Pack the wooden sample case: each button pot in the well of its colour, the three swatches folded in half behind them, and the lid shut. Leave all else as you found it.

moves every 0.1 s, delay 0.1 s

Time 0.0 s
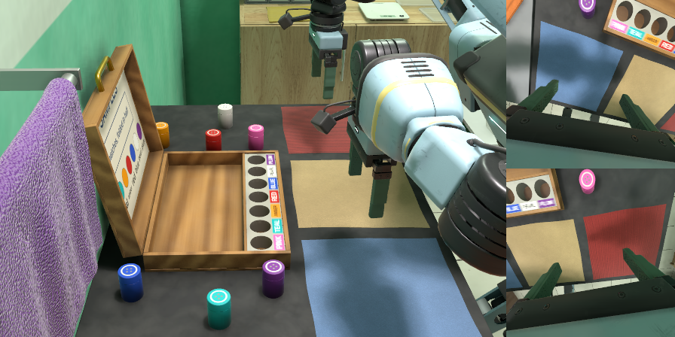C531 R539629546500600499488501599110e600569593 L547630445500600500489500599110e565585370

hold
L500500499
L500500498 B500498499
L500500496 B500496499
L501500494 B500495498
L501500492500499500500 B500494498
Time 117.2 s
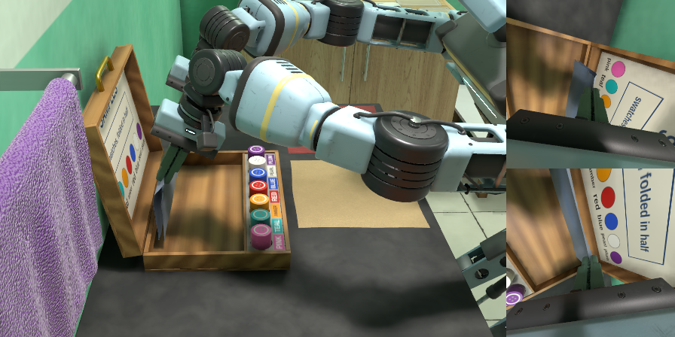C531 R464633506454589499411454497002e546595558 L463633462453588499412453497002e552596417

R503510500 L504510500499500499500
R506513501500500499500 L506512500499500498500
R509515501500500498500 L509514500499500498500
R511515500500500497500 L512515500500500497500
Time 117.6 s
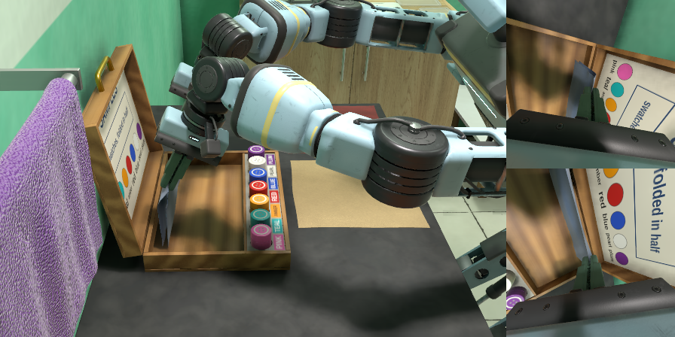C531 R465637506454589499411454497002e546597560 L465637462454589498411454497002e552598416

R513513500500500497500 L513514500500500497500
R514513500500500496500 L513513500500500497500
R514514501500500496500 L513513501500500496500
R513514501500500496500 L513513500500500496500
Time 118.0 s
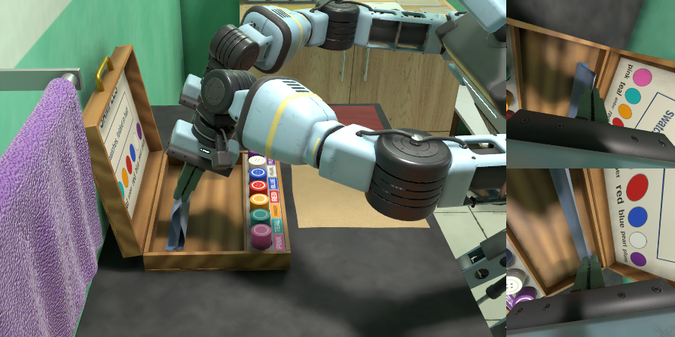C531 R471644506458591499409458497002e546599564 L471644462458591498409458498002e553601412

R513513501500500496500 L514513500500500496500
R513513500500500496500e500501505 L514513500500500496500
R514513500501500496500 L513514500500500496500
R513513500501500496500 L513514500500500495500
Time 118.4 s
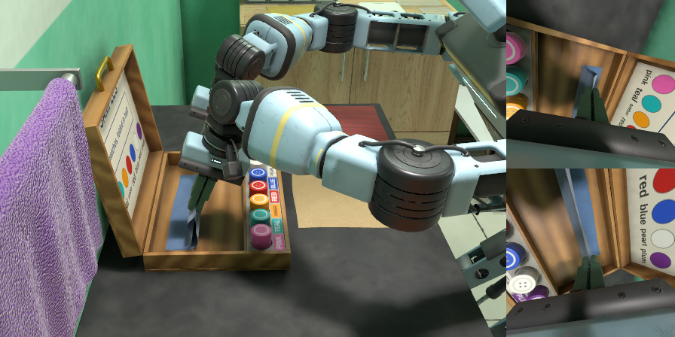C531 R476650506464593499407463497002e546601567 L476649462463593498407463497002e553603410

R513514500500500495500 L513514500500500495500
R513514501500500495500 L513513501500500495500
R513513501500500495500 L514514501500500495500
R513514501500500495500 L513514500500500495500
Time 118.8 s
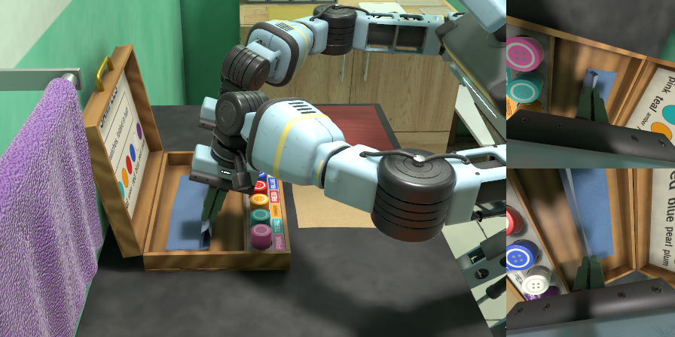C531 R482655507470595499405470497002e546604569 L482655462470595499405470497002e554606408

R512514500500500495500 L512514500500500495500
R510513500500500496500 L510512500500500496500
R508510500500500497500 L508510500500500497500
R506507500500500497500 L506508500500500498500
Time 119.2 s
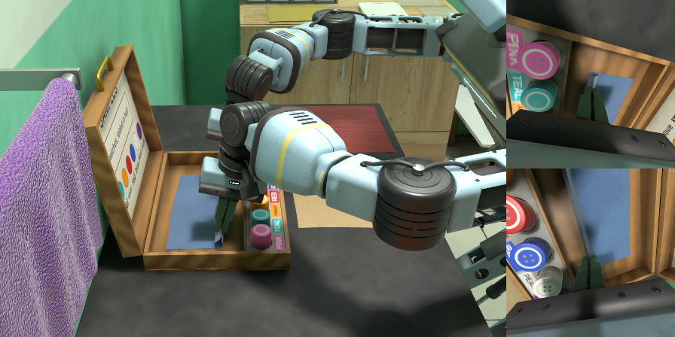C531 R487661507476597499403476497002e546607570 L487661463477597499403477497002e554608407

R503505500 L503505500500500498500
L501502500
hold
hold
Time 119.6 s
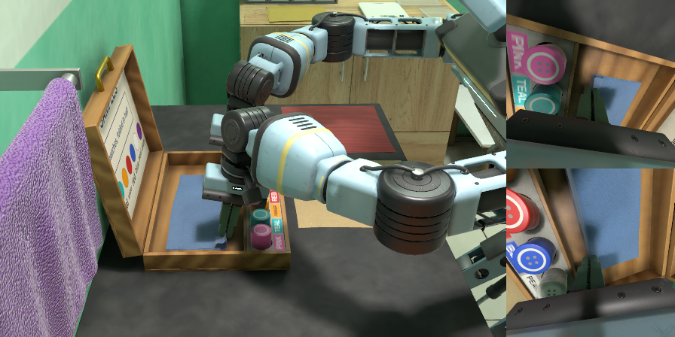C531 R489664507479598499402479497002e546608570 L489664463479598499402479497002e554610407

hold
R500500500500500500514 L500500500500500500514
hold
hold
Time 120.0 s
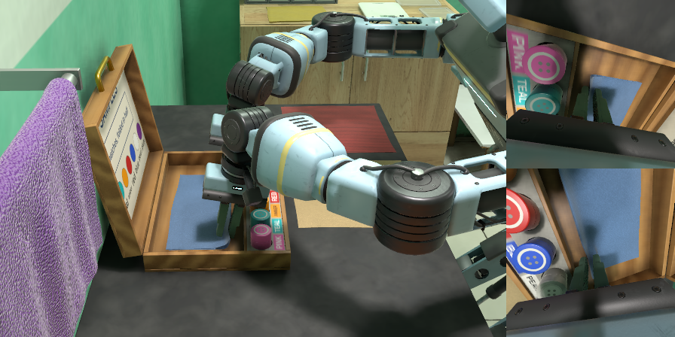C531 R489664507479598499402479497016e546608570 L489664463479598499402479497016e554610406

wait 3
R500495500 L499496501
R500490500501500500505 L499490501501500500505
R500482500 L499482501
R501476499500500499508 L501477500500500500513
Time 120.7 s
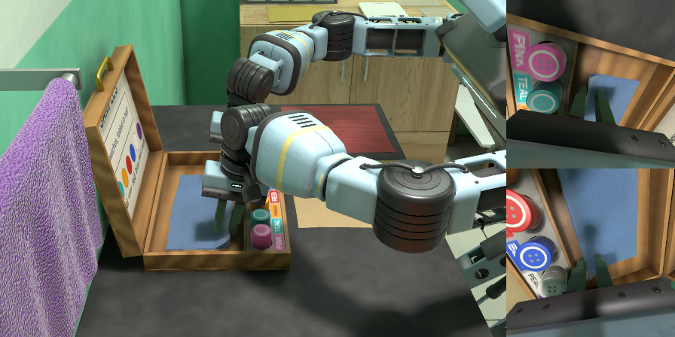C531 R489662507479598500402479497021e546607570 L489662463479598499402479497016e554609407

R505471500500500497500 L505471501500500498500
R510469501500500496504e501481501 L510468501501500496517
R519479504500500495500 L518478504500500495500
R528491508500500495504 L527491507500500495504
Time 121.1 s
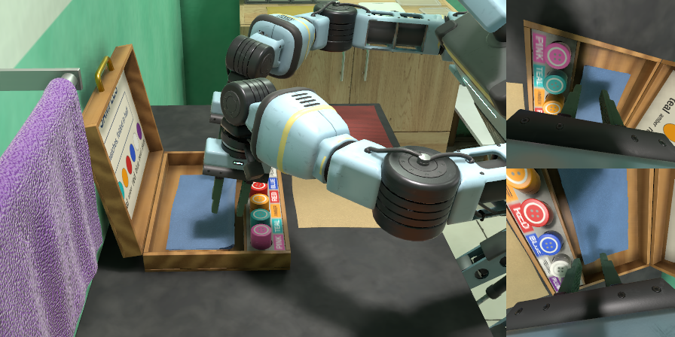C531 R491650507482598500402482497033e546601570 L491650463482598500402482497033e554603406

R536499513500500495500 L536498511500500495500
R542500516500500495504 L543499513500500495505
R545500516500500495500e507498529 L545499514500500495500
R544500515500500495500 L544500514500500495500
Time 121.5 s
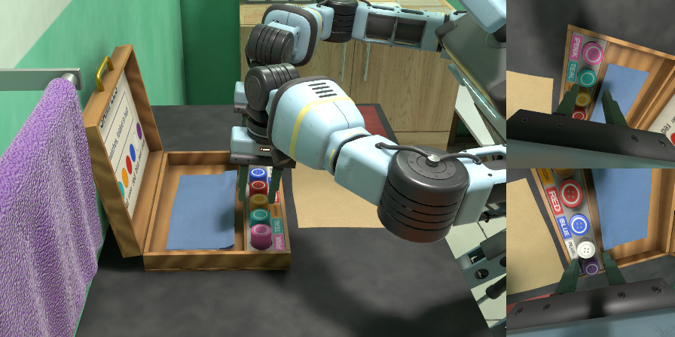C531 R508647513490599500401490497041e549600584 L508647468490599500401490497042e556602402

R542502515500500495500 L541502514500500496500
R541505514500500496500 L540505514500500496500e501499498
R540509514500500496500 L540508514500500496500
R540511513500500496500 L539511514500500497500
